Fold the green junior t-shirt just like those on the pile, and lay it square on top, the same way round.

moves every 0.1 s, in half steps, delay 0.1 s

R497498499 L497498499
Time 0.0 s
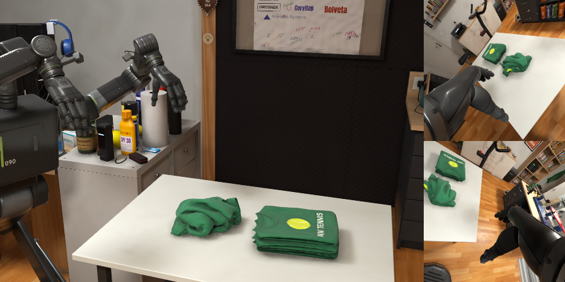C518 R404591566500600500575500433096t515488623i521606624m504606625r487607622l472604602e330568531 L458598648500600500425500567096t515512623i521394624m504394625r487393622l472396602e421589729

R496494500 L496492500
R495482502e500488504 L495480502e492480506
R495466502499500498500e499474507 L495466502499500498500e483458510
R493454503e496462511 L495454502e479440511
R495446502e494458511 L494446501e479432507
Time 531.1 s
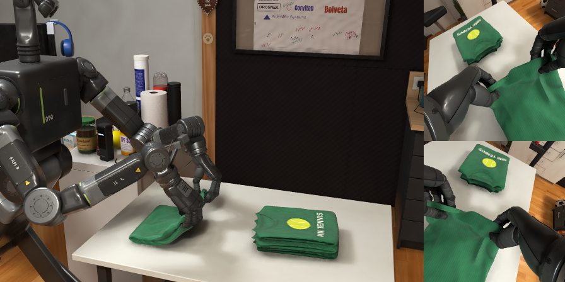C518 R480656556488594533592523469002t516542623i522559626m505559625r487553622l472554609e393634527 L489656587470594481408477532003t517458623i521440626m504441626r487447622l472446609e439634664

R488482503498500490500 L491482504496500491500
R487480501495502489500 L489482505495500489500
R486478502495500489500 L487480506495500489500
R486478504496500486500 L487476506496500486500
R485478505496500486500 L487476506496500486500
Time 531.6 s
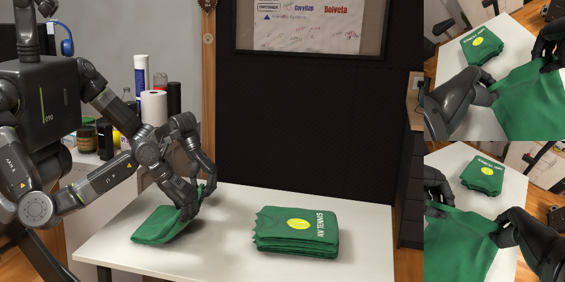C518 R478651556497595530594513468002t516542622i522559626m505559625r487553622l472554609e389635525 L488651588479595478406487533003t517458623i521440626m504441626r487447622l472446609e437636668

R483476505495500485500 L485476506495500485500
R483474505493500484500 L483476505493500484500
R481476506494500485500 L483478505493500484500
R482478508495500485500r501499499 L483478505495500485500
R483480505496500486500 L483480505496500486500
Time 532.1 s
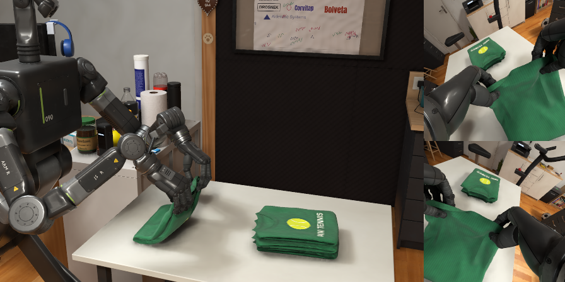C518 R475646557510596525594499467002t516542622i522559626m505559625r487553622l472554609e384638524 L485646589492596473405502533003t517457623i521439626m504440626r487447622l472446609e434638672

R483482505496500486500 L485482505494502487500
R485482505497500488500r500499500 L486482504495502489500
R487486506496500491500 L487484506496500491500
R493490503
Lt502475488
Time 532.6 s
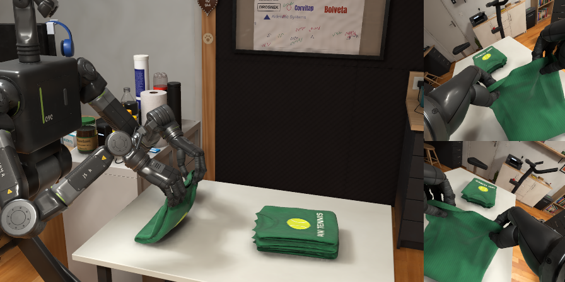C518 R471641558521595522594487467002t516542622i522559626m505559626r488553622l472554609e379640523 L481641590503595470406513533003t517457623i521439626m504440626r487447622l472446609e431640675

R498498501
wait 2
Lm501511495
hold
R498492501499500498500 L498492501501500497500
R496484502498500496500 L498484501500500496500
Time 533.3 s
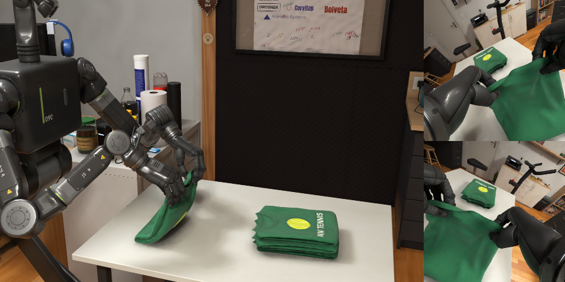C518 R471641558521595521594486467002t516542622i522559626m505559626r488553622l472554609e379640523 L481641590503595469406514533002t517457623i521439626m504440626r487447622l472446609e431640676

R496478502499500494500 L496476502498500495500
R496474500499500492500 L496474502497500493500
R496472500497500493500 L496472502497500493500
R496472502498500495500 L498472501498500495500
R496470502498500495500 L498470501498500495500
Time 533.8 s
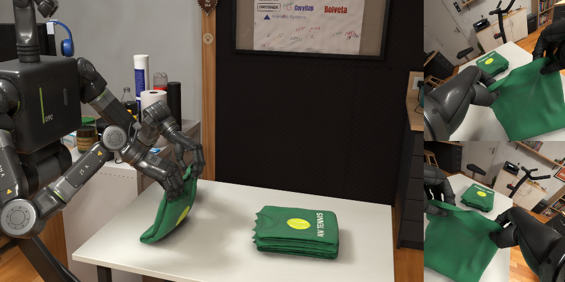C518 R471635558527594520593481468002t516542622i522559626m505559626r488553622l472554609e380639522 L481635590508594468407519532002t517457623i521439626m504440626r487447622l472446609e432639675

R496468502497500493500 L498470501499500492500
R496468502496500491500 L496468502498500490500
R496468502498500490500 L496466500496500491500
R498466501498500490500e507490490 L498466501496500491500
R500464500496500491500 L500464500496500491500
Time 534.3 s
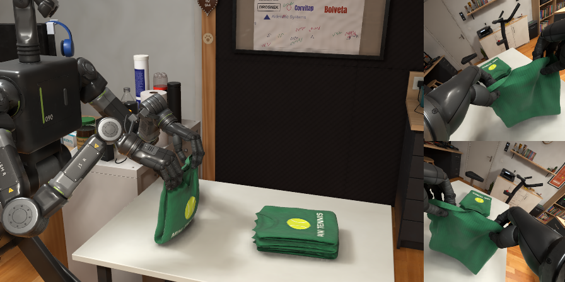C518 R470628559533593518591474468002t516542622i522559626m505559626r488553622l472554609e381638522 L481628590514593466409526532002t517457623i521439626m504440626r487447622l472446609e433638675

R502464499496500491500 L502464499498500490500
R504464498498500490500 L505464498498500490500e514486498
R507464497498500490500 L507464497496500491500e515486500
R512464497496498491500 L510466498496500491500
R512468497496498491500 L512468497496500491500
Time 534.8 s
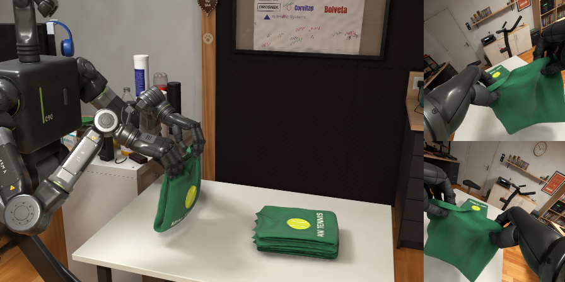C518 R472618558541590515588465469002t516543622i522559626m505560626r488553622l472554609e384635520 L483619590523590463412535531002t518457623i521439626m504440626r487448622l472446609e437635674

R511470495498500490500 L514470496495500489500
R511474495498500490500i498480492 L513472494496500491500
R513476494496500491500 L513474494499500492500
R513478494497500493500 L514478496499500492500
R514480496498500495500 L514482496497500493500
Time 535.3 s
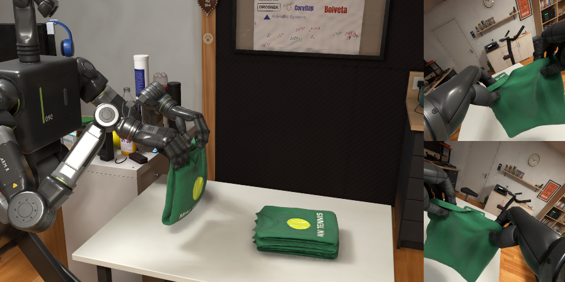C518 R476612556548587512585457471002t516543622i520560626m505559626r488553622l472554609e387633519 L487611588530587461415543530002t518456623i521439626m504440626r487448622l472446609e439633672

R512482497498500495500 L514482496498500495500
R512484497498500495500 L511484495498500495500
R513486494499500494500 L511486495498500495500
R513486494499500494500 L511486495498500495500
R512486497498500495500 L512486497498500495500
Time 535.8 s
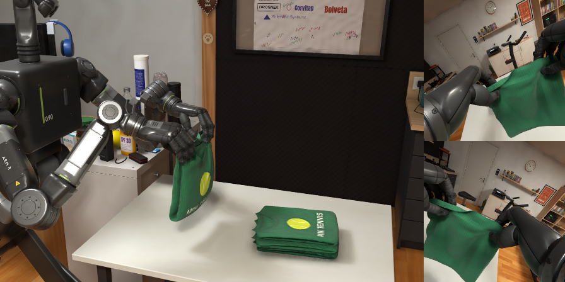C518 R480608555552585511583453471002t516543622i520560626m505559626r488553622l472554609e389631519 L491608587534585459417548529002t518456623i521439626m504440626r487448622l472446609e441631671

R512488497498500495500 L512490497498500495500
R508492499 L510492498
hold
hold
hold
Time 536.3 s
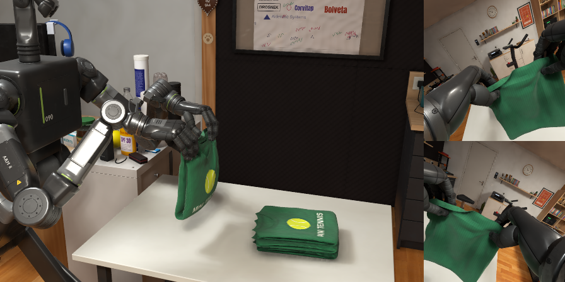C518 R483606554554583510582450472002t516543622i520560626m505559626r488553622l472554609e390631519 L494606586536583458418550529002t518456623i521439626m504440626r487448622l472446609e441631671

hold
hold
L496498502
hold
hold
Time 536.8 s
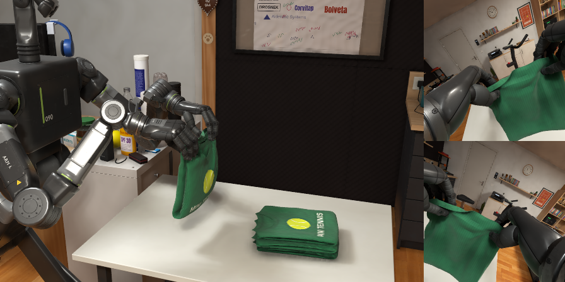C518 R483606554554583510582450472002t516543622i520560626m505559626r488553622l472554609e390631520 L494606586536583458418550529002t518456623i521439626m504440626r487448622l472446609e441631671

hold
hold
hold
hold
hold
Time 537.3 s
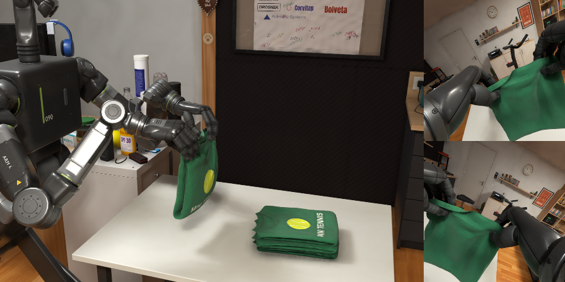C518 R483606554554583510582450472002t516543622i520560626m505559626r488553622l472554609e390631520 L494606586536583458418550529002t518456623i521439626m504440626r487448622l472446609e441631671

B501501500
B505510500
L498498501 B511522500
B515530500
R508500514 B514529500
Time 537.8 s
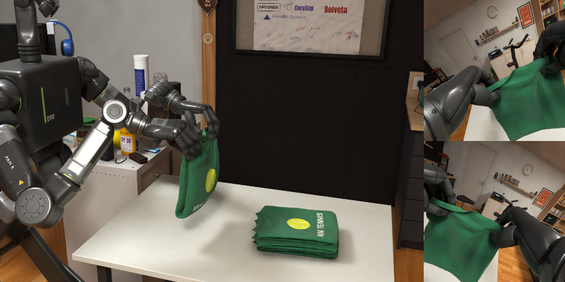C518 R485606556555583511582450472002t516543622i520560626m505559626r488553622l472554609e393631523 L496606588537583458419551529002t518456623i521439626m504440626r487448622l472446609e445631675

B509518500
B508508501
B516508505
B528515508
B535520511
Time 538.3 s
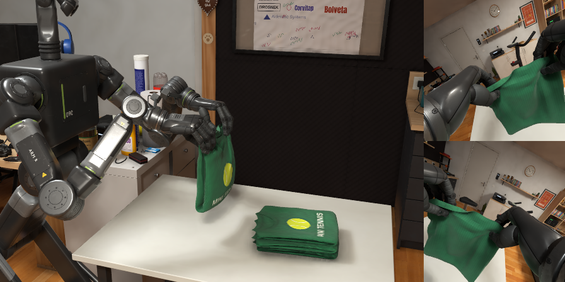C518 R495605565555583511582449472002t516543622i520560626m505559626r488553622l472554609e403631530 L505605597537583458419551528002t518456623i521439626m504440626r487448622l472446609e454631681

B535521510
B526516508
hold
hold
hold
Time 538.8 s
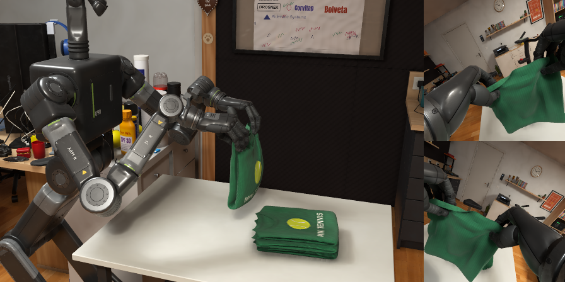C518 R516607574553584512583451475002t516543622i520560626m505559626r488553622l472554609e422631534 L526607606537583459417550525002t518456623i521439626m504440626r487448622l472446609e469631688

hold
hold
hold
L506500504
hold
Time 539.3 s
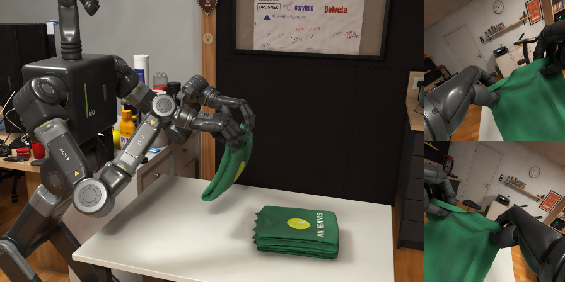C518 R514606573554583512583450475002t516543622i520560626m505559626r488553622l472554609e422631535 L524606605538583459417550526002t518456623i521439626m504440626r487448622l472446609e468631688

hold
hold
hold
hold
hold
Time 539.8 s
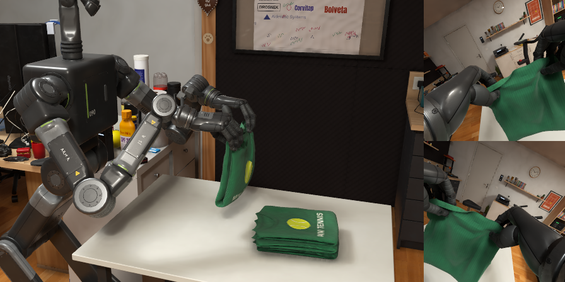C518 R514606573554583512583450475002t516543622i520560626m505559626r488553622l472554609e422631535 L524606605538583459417550526002t518456623i521439626m504440626r487448622l472446609e468631688

hold
hold
hold
hold
hold
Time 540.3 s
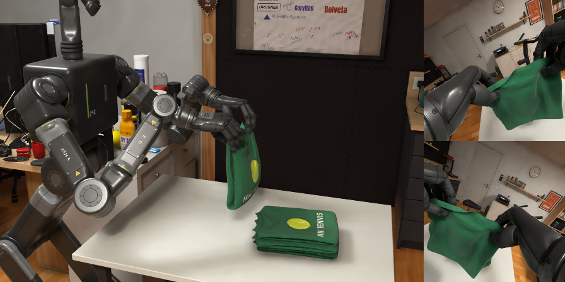C518 R514606573554583512583450475002t516543622i520560626m505559626r488553622l472554609e422631535 L524606605538583459417550526002t518456623i521439626m504440626r487448622l472446609e468631688

hold
hold
hold
hold
hold
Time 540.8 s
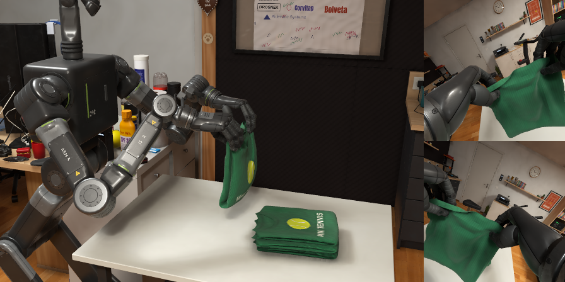C518 R514606573554583512583450475002t516543622i520560626m505559626r488553622l472554609e422631535 L524606605538583459417550526002t518456623i521439626m504440626r487448622l472446609e468631688

hold
hold
hold
hold
hold
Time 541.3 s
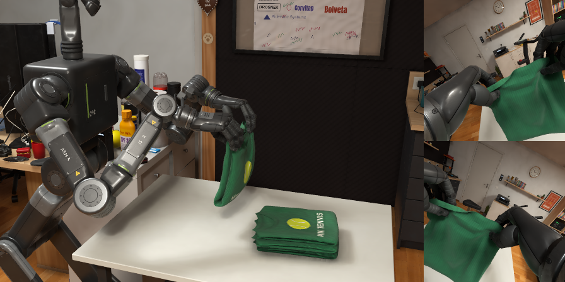C518 R514606573554583512583450475002t516543622i520560626m505559626r488553622l472554609e422631535 L524606605538583459417550526002t518456623i521439626m504440626r487448622l472446609e468631688

hold
hold
hold
hold
hold
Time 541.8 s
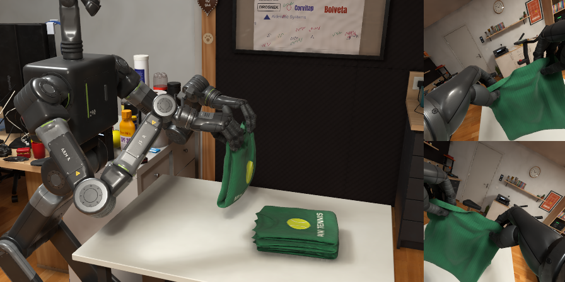C518 R514606573554583512583450475002t516543622i520560626m505559626r488553622l472554609e422631535 L524606605538583459417550526002t518456623i521439626m504440626r487448622l472446609e468631688

hold
hold
hold
hold
hold
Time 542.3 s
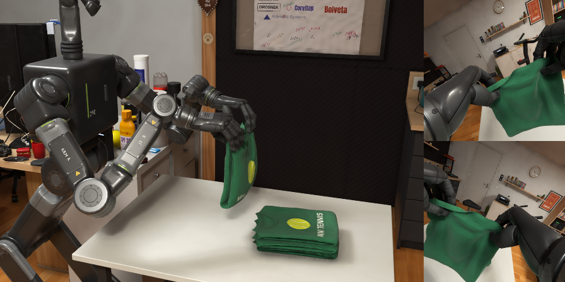C518 R514606573554583512583450475002t516543622i520560626m505559626r488553622l472554609e422631535 L524606605538583459417550526002t518456623i521439626m504440626r487448622l472446609e468631688

hold
hold
hold
hold
hold
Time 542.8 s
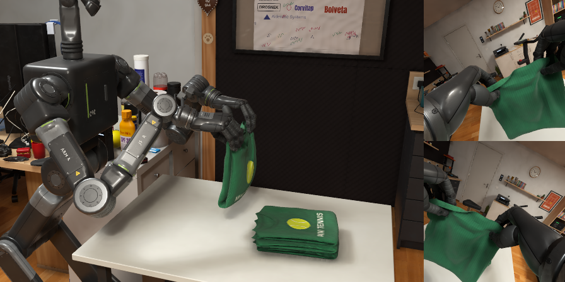C518 R514606573554583512583450475002t516543622i520560626m505559626r488553622l472554609e422631535 L524606605538583459417550526002t518456623i521439626m504440626r487448622l472446609e468631688

hold
hold
hold
hold
hold
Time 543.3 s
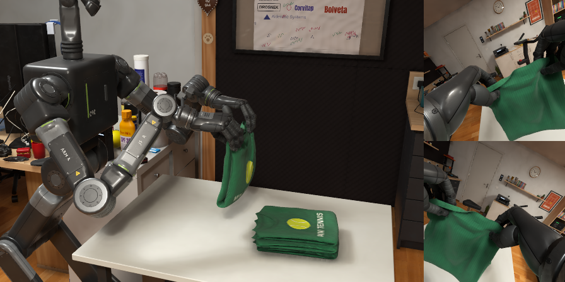C518 R514606573554583512583450475002t516543622i520560626m505559626r488553622l472554609e422631535 L524606605538583459417550526002t518456623i521439626m504440626r487448622l472446609e468631688

hold
hold
R508498494 L508498492499500498500
R518498486499500498500 L516498486
R524496481498498496500 L521496482499498498500
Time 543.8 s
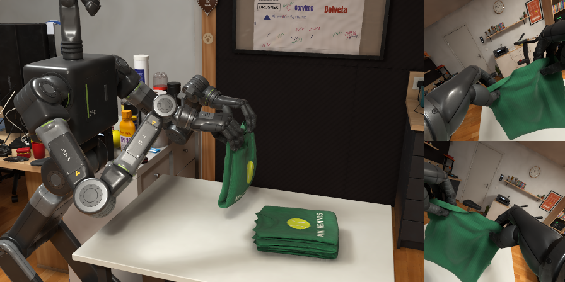C518 R515606572554583512583450475002t516543622i520560626m505559626r488553622l472554609e422630534 L525606604538583459418551525002t518456623i521439626m504440626r487448622l472446609e469630687

R523496479 L522498481498498496500
R525496478500498496500 L522498480
R526498480 L522498481500498496500
R526498480498500496500 L524496481500498496500
R528498479498500496500 L526498480498498496500
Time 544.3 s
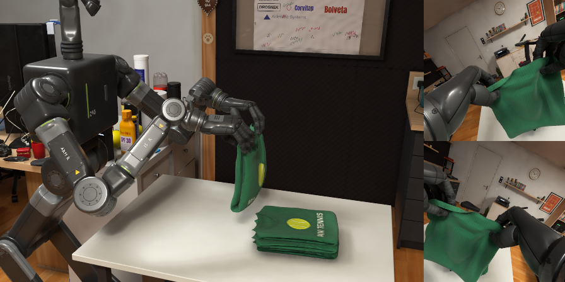C518 R522606567556582513582448476002t516543622i520560626m505559626r488553622l472554609e423629533 L531606599540582459418552524002t518456623i521439626m504440626r487448622l472446609e470629683

R530498478498498496500 L528498479498498496500
R532498477500498496500 L531498480498498496500
R533498477499498494500 L531498480498498496500
R536498478 L532498477498498495500e516480493
R538498477498500496500 L534498478e524470500
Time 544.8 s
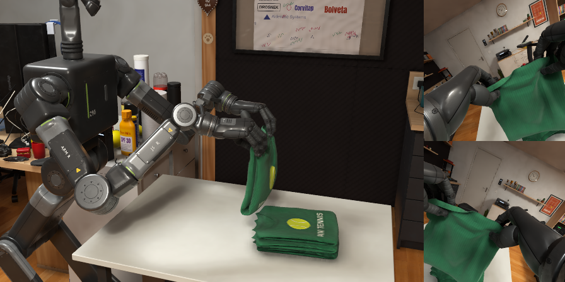C518 R531606561558580513580445478002t516543622i520560626m505559626r488553622l472554609e424627532 L539606593543580459419555523002t518456623i521439626m504440626r487448622l472446609e472627677

R539496479499498494500 L538498481498498495500e520472496
R539498480 L538498481498498495500e517474490
R539498480498498495500 L537498479498498495500e518472492
R539498480498498495500 L538498483498498495500e517474488
R542500481498500495500 L539498485498498495500
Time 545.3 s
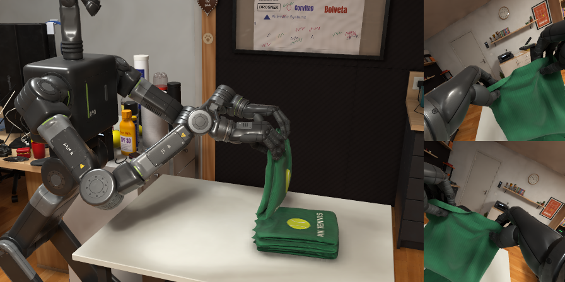C518 R542607555561578513579442480002t516543622i520560626m505559626r488553622l472554609e428623532 L549607587547578459422558521002t518456622i521439626m504440626r487448622l472446609e477620676

R542498486499500494500 L539498485499498494500
R543500488499500494500 L542498486
R542500486499500494500 L540500487498500495500
R539502485498500495500 L540500487498500495500
R538500488498498495500 L538502488498498495500
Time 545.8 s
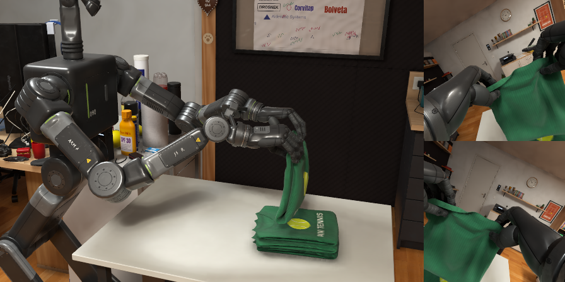C518 R554607550564575513576438481002t516543622i520560626m505559626r488553622l472554609e434619534 L561607583551576459424562519002t518456622i521439626m504440626r487448622l472446609e479615671

R536500488499500494500 L536500488499498494500
R535500489499500494500 L535502491499500494500
R534502492498500495500 L534502492498500495500
R533500490498500495500 L532502493498498495500
R531502491 L529502492498498495500
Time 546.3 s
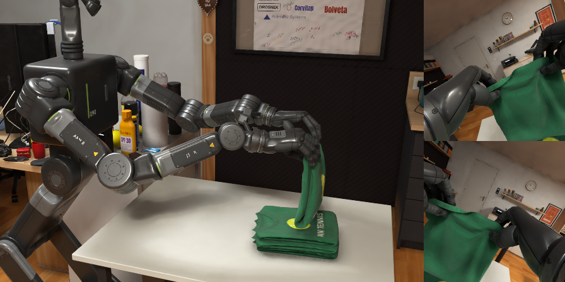C518 R565608547568572512573434482002t516543622i520560626m505559626r488552622l472554609e440612537 L572608579555573458427566518002t518456622i521439626m504440626r487448622l472446609e480610663

R527502492500500496500 L528500494
R526502495499500494500 L528500494498500496500
R524502496 L526502495499500494500
R525500498498500496500 L524500494
R523502497498498496500 L523502497498498496500
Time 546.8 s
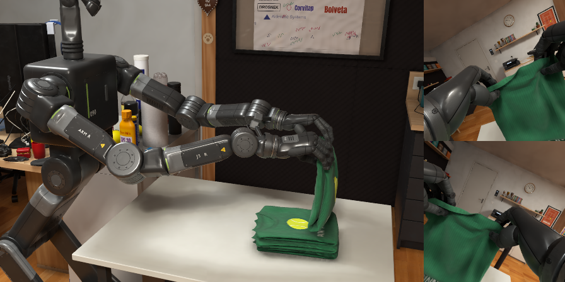C518 R572609545570570512571432483002t516543622i520560626m505560626r488552622l472554609e444607540 L580609577558570458429568517002t518456622i521439626m504440626r487448622l472446609e481606658

R521502497 L521500497e506468478
R519500498498500496500 L521502497498500496500e506466478
R516498497 L520498500e502466475
R507498497499502498500 L509500500499500498500e497478479
hold
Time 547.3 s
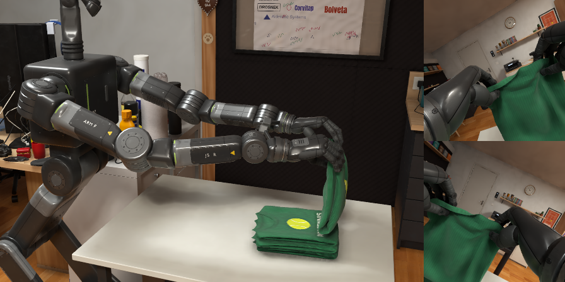C518 R579611543572568512569430484002t516543622i520560626m505560626r488552622l472554609e449599543 L586611576559568457431570516002t518456622i521439626m504440626r487448622l472446609e481599652

hold
hold
hold
hold
hold
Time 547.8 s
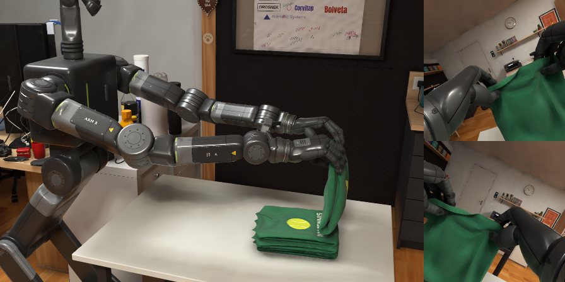C518 R579611543572568511569429484002t516543622i520560626m505560626r488552622l472554609e450598544 L587611575560568457431571516002t518456622i521439626m504440626r487448622l472446609e481598651

L496496506
hold
hold
hold
hold
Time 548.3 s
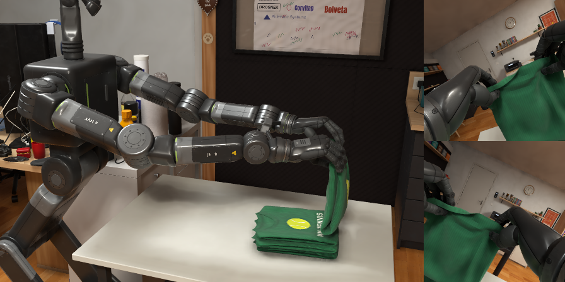C518 R579611543572568511569429484002t516543622i520560626m505560626r488552622l472554609e450598544 L587611576560568457431571516002t518456622i521439626m504440626r487448622l472446609e481599652

hold
hold
hold
hold
hold
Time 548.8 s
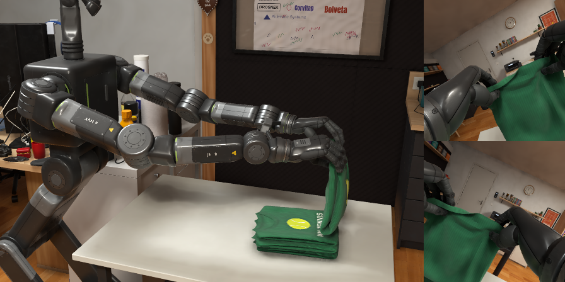C518 R579611543572568511569429484002t516543622i520560626m505560626r488552622l472554609e450598544 L587611576560568457431571516002t518456622i521439626m504440626r487448622l472446609e481599652

hold
hold
hold
hold
hold
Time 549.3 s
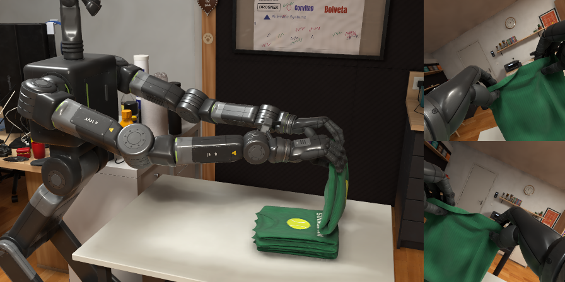C518 R579611543572568511569429484002t516543622i520560626m505560626r488552622l472554609e450598544 L587611576560568457431571516002t518456622i521439626m504440626r487448622l472446609e481599652

hold
hold
hold
hold
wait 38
R495496504e500484491
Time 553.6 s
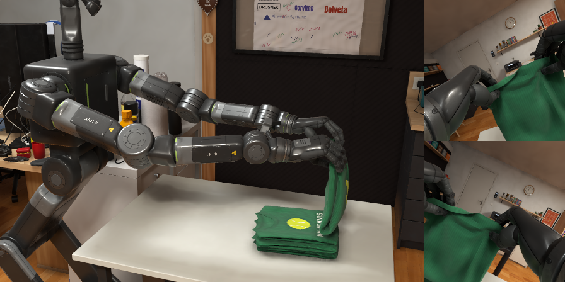C518 R579611543572568511569429484002t516543622i520560626m505560626r488552622l472554609e450598544 L587611576560568457431571516002t518456622i521439626m504440626r487448622l472446609e481599652

Re501478487
hold
Re501486493
hold
Re501484493
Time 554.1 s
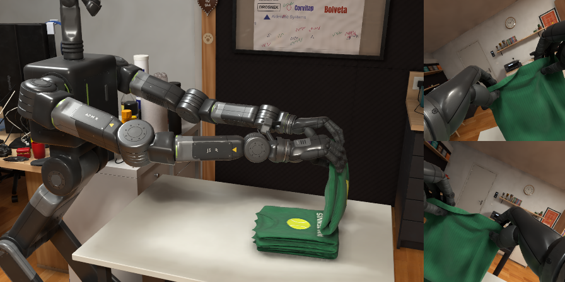C518 R579611543572568511569430484002t516543622i520560626m505560626r488552622l472554609e450594541 L587611576560568457431571516002t518456622i521439626m504440626r487448622l472446609e481599652

hold
R497500503 L497498503
R499504503 L499504503
R501508502 L498508501
R498510501 L498508501e500488491
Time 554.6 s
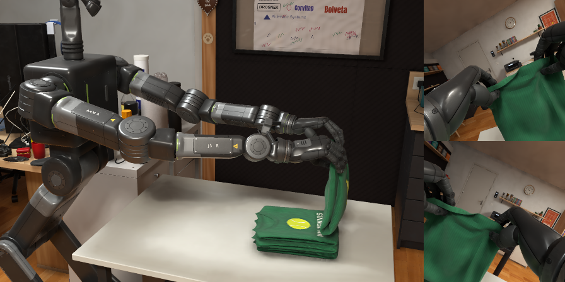C518 R580611543572568511569429484002t516543622i520560626m505560626r488552622l472554609e450592541 L587611576560568457431571516002t518456622i521439626m504440626r487448622l472446609e481599652

R499508503 L498508501e501486493
R497506503 L500508504
R497508503 L497508503
R495510502 L495508502
R495506502 L495508502
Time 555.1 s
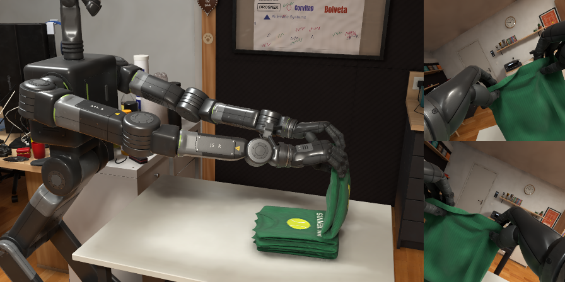C518 R581615543572568511569430484002t516543622i520560626m505560626r488552622l472554609e452589544 L588614576560568458431571516002t518456622i521439626m504440626r487448622l472446609e481598650

R495506502 L495508504e501494497
R492512506 L493506505e503496503
R486510508 L491506508e503504512
R479516516502498504500 L481508506501500502500
R472508510 L475506507
